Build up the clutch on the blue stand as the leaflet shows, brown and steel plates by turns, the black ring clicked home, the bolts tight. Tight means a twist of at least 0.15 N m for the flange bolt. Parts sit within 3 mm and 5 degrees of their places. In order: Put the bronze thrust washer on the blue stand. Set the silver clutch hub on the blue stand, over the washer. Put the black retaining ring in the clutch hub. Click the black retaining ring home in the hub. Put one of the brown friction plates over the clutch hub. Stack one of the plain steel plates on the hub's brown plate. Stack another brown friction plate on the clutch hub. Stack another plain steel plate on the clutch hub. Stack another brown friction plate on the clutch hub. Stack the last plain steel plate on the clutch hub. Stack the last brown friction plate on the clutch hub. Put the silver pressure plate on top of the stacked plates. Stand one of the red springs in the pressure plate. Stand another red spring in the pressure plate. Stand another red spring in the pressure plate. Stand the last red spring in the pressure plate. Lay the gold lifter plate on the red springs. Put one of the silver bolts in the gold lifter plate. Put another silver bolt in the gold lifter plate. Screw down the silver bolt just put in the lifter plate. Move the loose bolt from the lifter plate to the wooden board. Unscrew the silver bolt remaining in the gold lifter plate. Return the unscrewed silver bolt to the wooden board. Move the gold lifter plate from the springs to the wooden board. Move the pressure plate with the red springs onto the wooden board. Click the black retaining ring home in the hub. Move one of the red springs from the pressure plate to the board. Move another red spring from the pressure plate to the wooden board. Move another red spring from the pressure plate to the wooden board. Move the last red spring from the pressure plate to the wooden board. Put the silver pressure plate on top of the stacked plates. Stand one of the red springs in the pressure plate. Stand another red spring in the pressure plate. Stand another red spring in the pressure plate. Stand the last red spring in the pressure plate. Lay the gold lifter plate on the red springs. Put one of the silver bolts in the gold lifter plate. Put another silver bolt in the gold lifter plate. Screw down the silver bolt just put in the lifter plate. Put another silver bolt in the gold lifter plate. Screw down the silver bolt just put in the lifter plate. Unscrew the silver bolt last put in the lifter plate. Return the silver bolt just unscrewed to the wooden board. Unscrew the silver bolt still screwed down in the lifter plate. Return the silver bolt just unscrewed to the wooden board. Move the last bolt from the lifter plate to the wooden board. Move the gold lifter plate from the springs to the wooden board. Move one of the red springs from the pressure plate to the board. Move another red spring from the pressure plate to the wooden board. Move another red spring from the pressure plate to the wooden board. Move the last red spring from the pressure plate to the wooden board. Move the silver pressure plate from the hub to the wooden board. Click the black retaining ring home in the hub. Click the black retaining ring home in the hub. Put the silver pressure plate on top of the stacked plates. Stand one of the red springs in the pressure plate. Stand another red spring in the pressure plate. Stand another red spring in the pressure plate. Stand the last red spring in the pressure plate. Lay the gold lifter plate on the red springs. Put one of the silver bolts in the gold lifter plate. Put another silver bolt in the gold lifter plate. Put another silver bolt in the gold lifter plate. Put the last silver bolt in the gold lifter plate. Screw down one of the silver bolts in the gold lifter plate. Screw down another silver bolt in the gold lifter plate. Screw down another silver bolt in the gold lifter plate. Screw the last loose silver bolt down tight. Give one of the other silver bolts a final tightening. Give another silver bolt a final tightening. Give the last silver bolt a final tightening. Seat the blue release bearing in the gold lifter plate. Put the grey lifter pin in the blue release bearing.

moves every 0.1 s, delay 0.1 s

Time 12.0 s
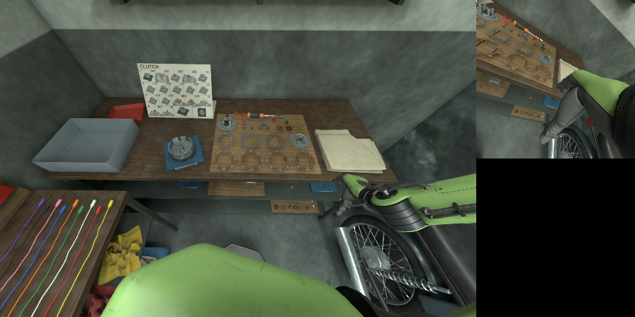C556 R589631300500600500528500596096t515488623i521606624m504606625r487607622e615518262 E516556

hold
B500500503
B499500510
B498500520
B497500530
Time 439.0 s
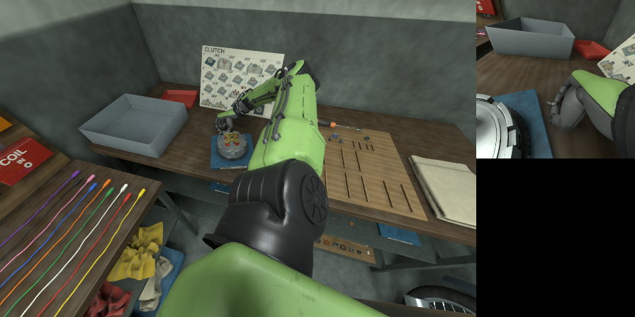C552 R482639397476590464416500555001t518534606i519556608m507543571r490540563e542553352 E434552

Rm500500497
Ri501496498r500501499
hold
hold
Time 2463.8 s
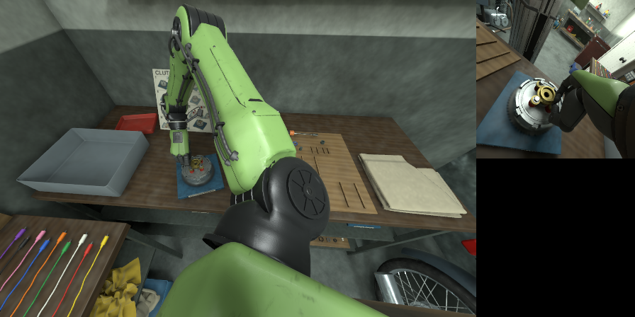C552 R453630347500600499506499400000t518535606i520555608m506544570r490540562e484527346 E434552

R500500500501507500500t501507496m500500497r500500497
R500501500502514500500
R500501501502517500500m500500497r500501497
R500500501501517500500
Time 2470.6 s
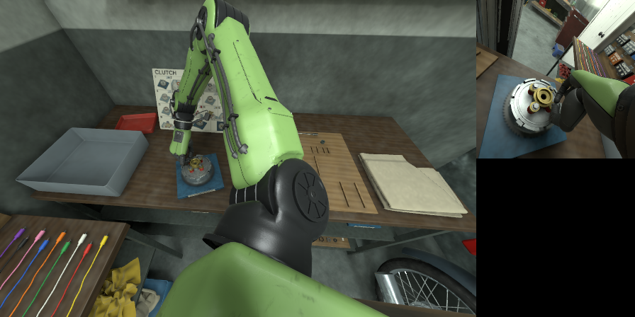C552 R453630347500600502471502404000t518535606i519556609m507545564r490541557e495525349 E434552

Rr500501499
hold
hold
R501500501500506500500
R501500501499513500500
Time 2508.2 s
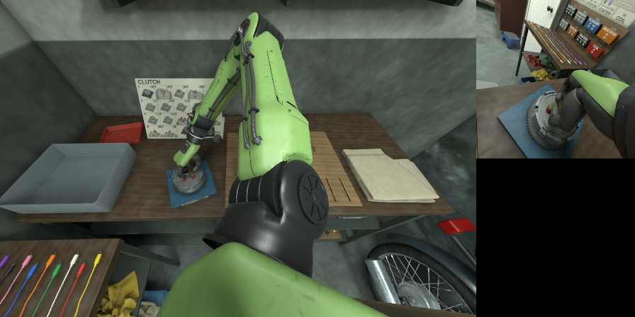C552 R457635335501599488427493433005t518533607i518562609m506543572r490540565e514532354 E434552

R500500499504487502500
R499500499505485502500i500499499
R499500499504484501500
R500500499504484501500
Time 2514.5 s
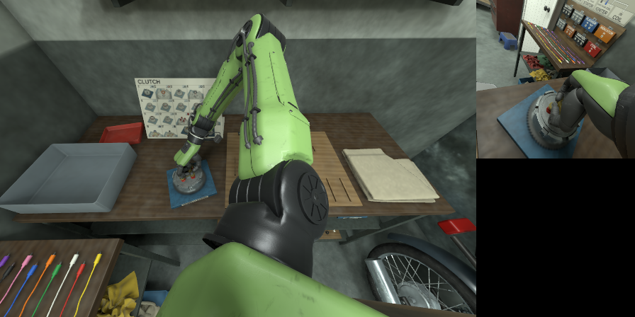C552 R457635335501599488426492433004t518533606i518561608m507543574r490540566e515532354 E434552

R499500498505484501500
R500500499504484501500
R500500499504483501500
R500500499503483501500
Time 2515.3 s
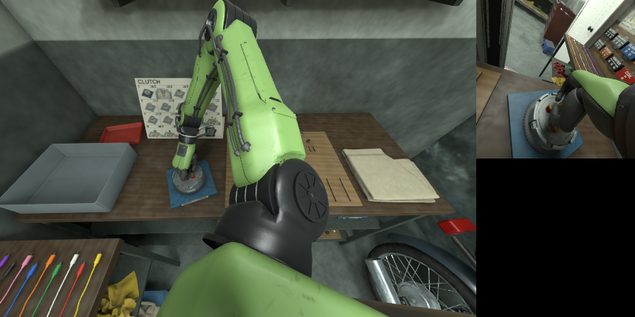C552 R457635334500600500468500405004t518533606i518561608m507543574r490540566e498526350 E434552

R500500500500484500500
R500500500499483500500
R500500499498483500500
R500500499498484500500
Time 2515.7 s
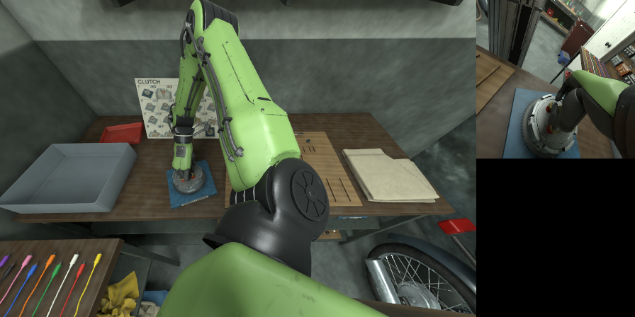C552 R457635334500600499492499400004t518533606i518561608m507543574r490540566e489526347 E434552

R500500500497485500500
R500500500498490500500
hold
hold
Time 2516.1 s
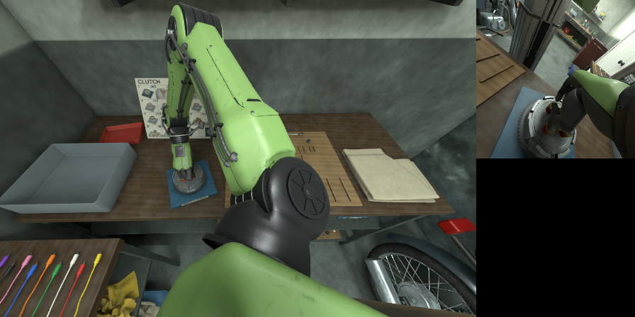C552 R457635334500600496513496401004t518533606i518561608m507543574r490540566e482526345 E434552

Rt500504501i501495500
hold
Rt500504500i501495500
Rt500499500i501495500
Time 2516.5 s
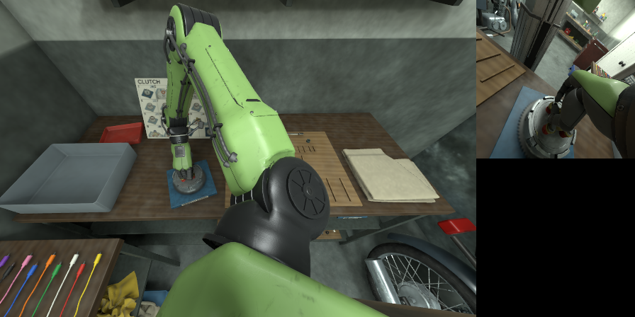C552 R457635334500600496513496401000t518535607i519558608m507544574r490540566e482526345 E434552

Rt500498499i500498499
Rt500502498i500496497m500500499r500500499
Ri500496497m500500497r500500497
Rt500505498i501494497
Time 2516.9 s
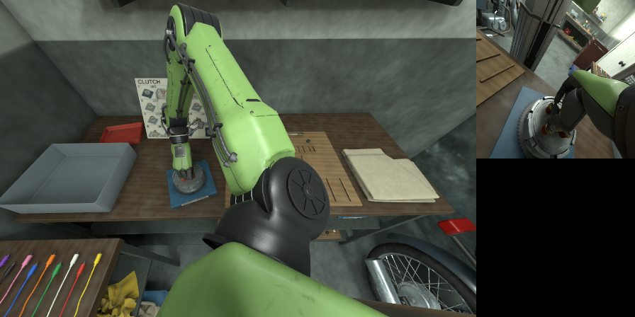C552 R457635334500600496513496401000t518535606i519556608m507544574r490540566e482526345 E434552

R500500500500501500500t500505498m500500497r500500497
R500500500501507500500t500506497i501493496m500500497r500500497
R500500501502513500500t501507497i502492496m500500497r500500497
R500500501503516500500t501508496m500500497r500500497
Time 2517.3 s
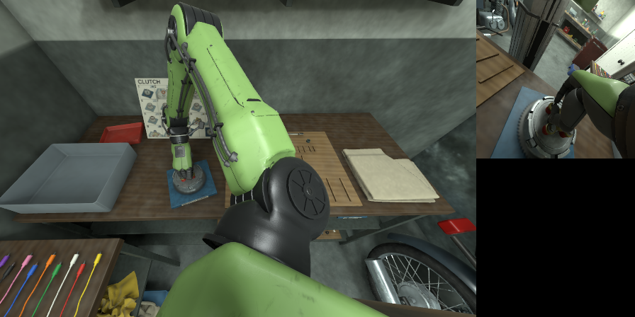C552 R457635334500600497509497400000t518535606i519556608m507544570r490540562e484526345 E434552

R500500500502516500500i502491495m500500497r500500497
R500500500501516500500
R500500501500516500500t500508496m500500497r500501498
R500500501500516500500
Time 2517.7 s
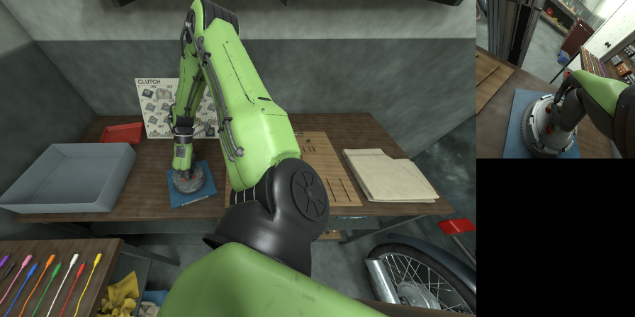C552 R457635334500600500485500401000t518535606i520556608m507544566r490540558e492525348 E434552

R500500501500516500500
R500500501499516500500m500501498r500501499
R500500501498516500500
R500500501497515499500
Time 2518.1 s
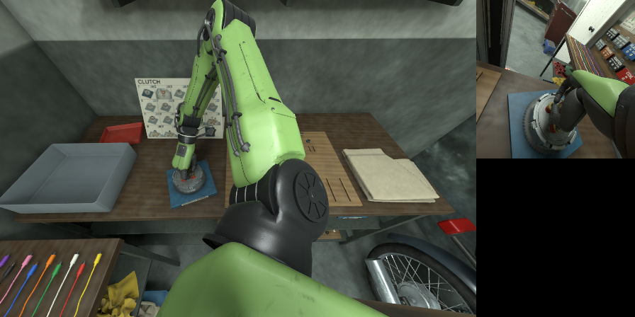C552 R456635335500600499462499407000t518535606i520556608m507544564r490541557e500526351 E434552

R500500501497515499500r499501499
R500501501496516499500
R500501501496516499500
R500500501495515499500
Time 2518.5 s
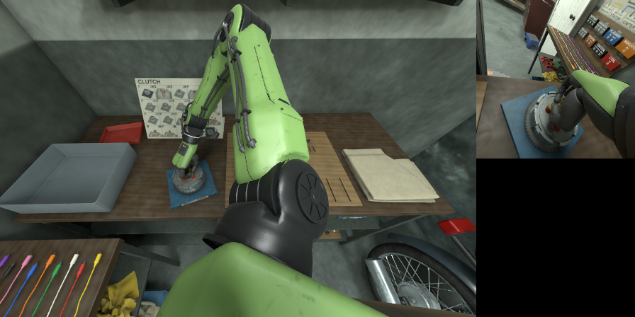C552 R456635335501600495441496419000t518536606i520556609m507545563r490543556e508529353 E434552

R500500501495514499500t500506497i500493496
R500501501497509499500t500502499i500498499
Rt500499500i500501500
Rt500497500i501502500
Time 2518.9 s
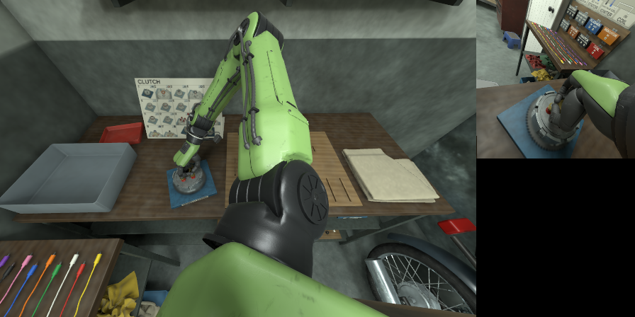C552 R456635335501599488427493432000t518536606i518556609m507545563r489543556e514532354 E434552

Rt500495501i500504500
Rt500497500i500504500
Rt500499500i499504500m500499504r500499503
Rm500499506r500499505
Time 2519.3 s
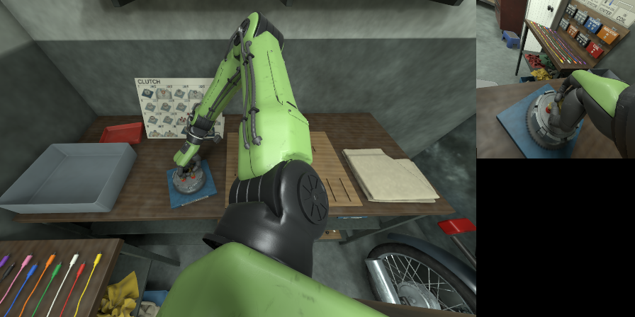C552 R456635335501599489427493432005t518532607i519559609m507545563r489543556e514532353 E434552

Ri499501499m500500506r501499505
Rm500500506r501499506
Rm499500506r500499505
Rr500499504
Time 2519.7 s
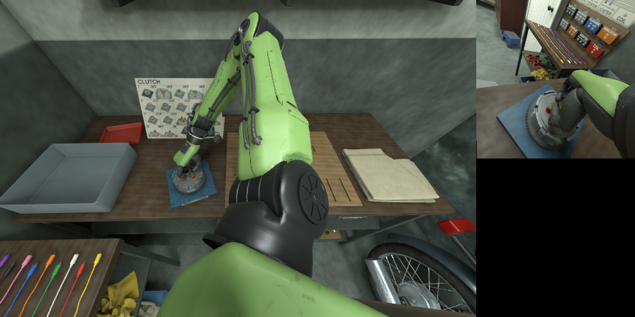C552 R456635335501599489427493432005t518532606i518561608m507544570r490541562e514532354 E434552

hold
R500500499500499500500m500500501
R500499499502494501500
R500499499504487501500
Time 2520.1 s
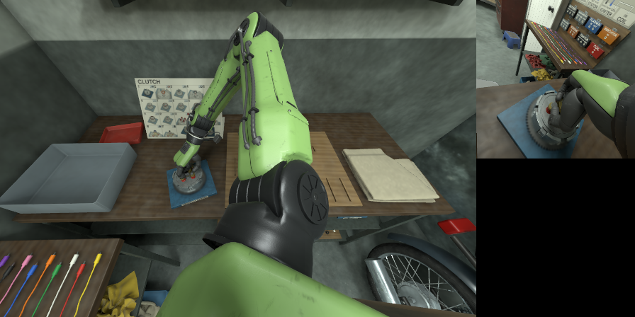C552 R457635335501599489428493431005t518532606i518562608m506543574r490540565e514532354 E434552

R500500499505485501500
R500500498504484501500
R500499499503484501500
R500500499503484501500
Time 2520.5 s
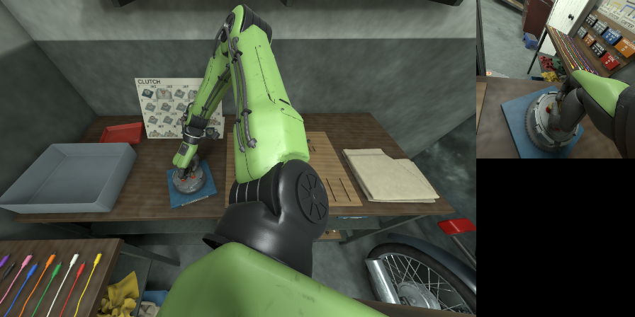C552 R457635335501600495446497416005t518532606i518562608m506543574r490540565e507529352 E434552

R500500499503485501500
R500500499502485500500
R500500499501484500500
R500500499501484500500
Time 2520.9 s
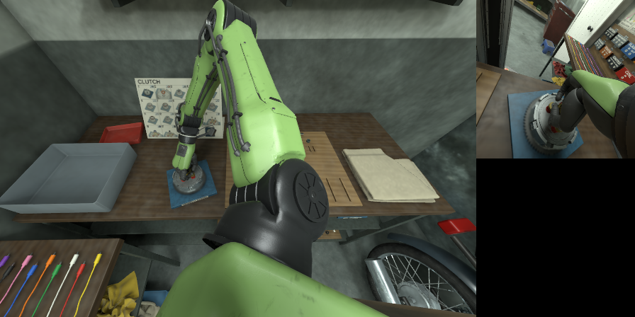C552 R457635334500600499467499406005t518532606i518562608m506543574r490540565e499526350 E434552

R500499499500484500500
R500500499499484500500
R500500499499484500500
R500500500498485500500
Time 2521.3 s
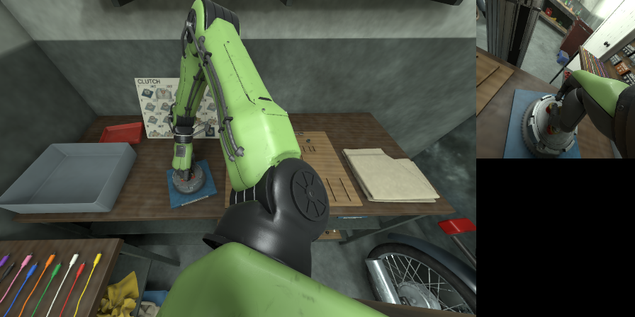C552 R457635334500600499490499400005t518532606i518562608m506543574r490540565e491525348 E434552

R501499500498485500500
R501499500498486500500
R500500499498491500500
hold
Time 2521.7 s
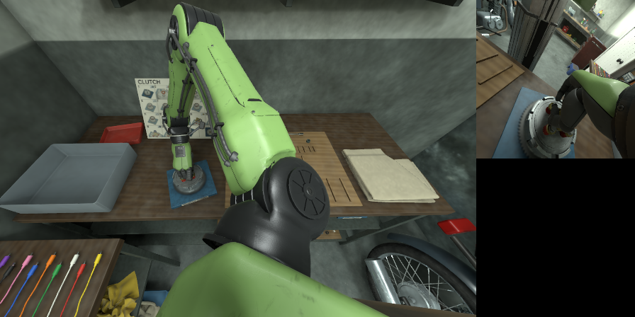C552 R457635334501600496512496401005t518532606i518562608m506543574r490540565e483526345 E434552

R500500500
Rt500504500i500496500
Rt500505500i501495500
hold
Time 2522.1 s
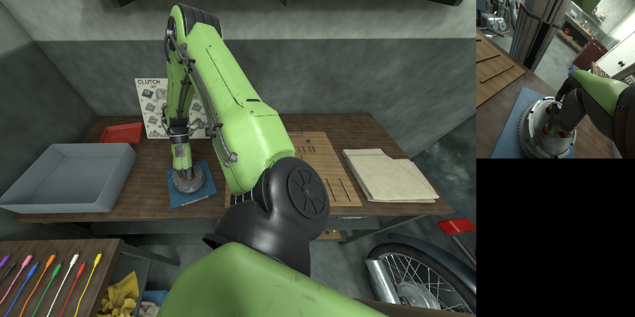C552 R457635334501600495513495401003t518534606i518560608m506543574r490540565e482526345 E434552

Rt500501500i501495500
Rt500497500i500495500
Rt500498499i500499499
Rt500503498i500497498m500500499r500500499
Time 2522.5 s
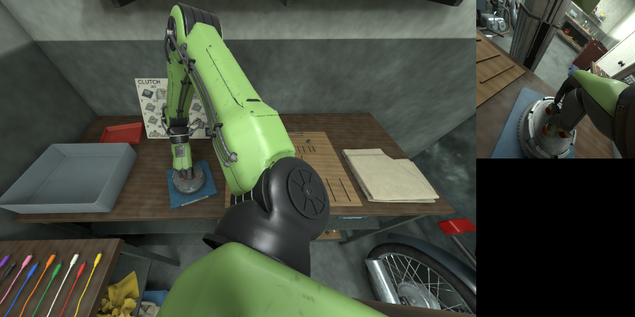C552 R457635334501600495513495401000t518534607i519555609m506543574r490540565e482526345 E434552

Rt501506497i501495496m500500497r500500497
Rt501507497i501494496
Rt501508497i502492496m500500497r500500497
Rm500500497r500500497
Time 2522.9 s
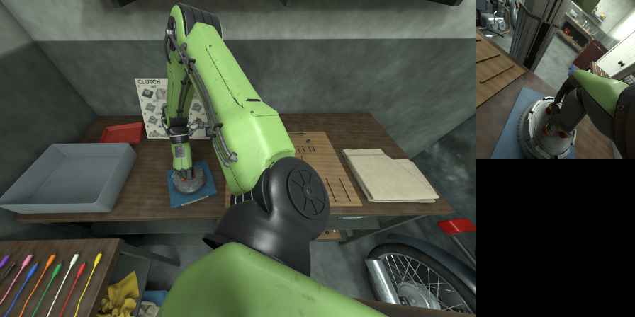C552 R457635334501600496513496401000t518535606i519556608m506544571r490540563e482526345 E434552

Rm500500497
R500501500500501499500t500507496m500500497r500500497
R500501500501507500500i500492495m500500497r500501497
R500501500502513500500
